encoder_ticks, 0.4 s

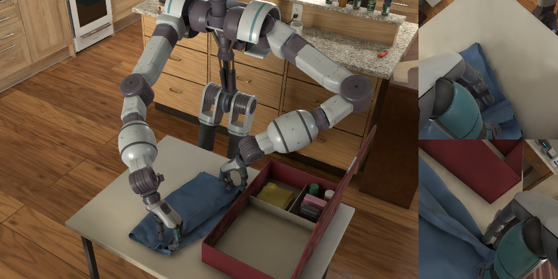R joints 76 -4 -82 40 91 -45 -57, 805 246 37, 17 -2 -99, 7 100 0, 35, tips 21 30 153, 30 86 155, 6 85 155. L joints 63 75 -86 118 86 -51 -53, 418 323 41, -1 22 -98, 0 98 22, 32, tips 22 -32 153, 30 -84 154, 6 -85 154. Torso joints 551. Base. Camera 1697 956 1360, -68 -41 -60, -52 85 1
2918,2005,1111,2505,3086,1531,1403,35,21,30,153,30,86,155,6,85,155,2770,2899,1073,3390,3032,1473,1444,32,22,-32,153,30,-84,154,6,-85,154,551,0,0,2048

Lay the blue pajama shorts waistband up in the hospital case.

2939,2018,1114,2546,3071,1515,1453,35,21,31,153,30,85,155,6,85,155,2786,2922,1094,3420,3051,1449,1449,33,22,-32,153,30,-85,155,6,-84,155,551,0,0,2048
